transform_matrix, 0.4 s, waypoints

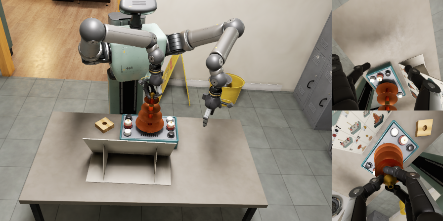R 305 22 304, -1 0 -100, -91 -42 1, 21, tips 0 -15 144, 23 0 142, 0 24 147, -23 0 141. L 521 241 283, 0 0 -100, 66 -75 0, 80, tips 0 50 145, 23 -103 129, 0 -48 146, -23 -103 129. Base. Camera 1428 -445 1245, -68 34 -65, 37 93 9
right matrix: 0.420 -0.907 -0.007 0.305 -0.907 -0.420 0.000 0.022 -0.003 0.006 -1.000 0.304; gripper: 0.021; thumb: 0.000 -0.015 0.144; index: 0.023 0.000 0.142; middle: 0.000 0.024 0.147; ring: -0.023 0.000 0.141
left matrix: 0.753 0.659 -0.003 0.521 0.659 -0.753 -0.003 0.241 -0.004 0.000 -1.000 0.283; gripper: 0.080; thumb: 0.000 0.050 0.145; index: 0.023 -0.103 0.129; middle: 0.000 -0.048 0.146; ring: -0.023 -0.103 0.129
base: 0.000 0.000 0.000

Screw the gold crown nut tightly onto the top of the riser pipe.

right matrix: -0.014 -1.000 -0.006 0.305 -1.000 0.014 0.001 0.019 -0.001 0.007 -1.000 0.304; gripper: 0.006; thumb: 0.000 0.003 0.136; index: 0.023 0.001 0.142; middle: 0.000 -0.003 0.138; ring: -0.023 0.002 0.142
left matrix: 0.753 0.659 -0.003 0.520 0.659 -0.753 -0.003 0.241 -0.004 0.000 -1.000 0.283; thumb: 0.000 0.049 0.145; index: 0.023 -0.103 0.130; middle: 0.000 -0.047 0.147; ring: -0.023 -0.104 0.129
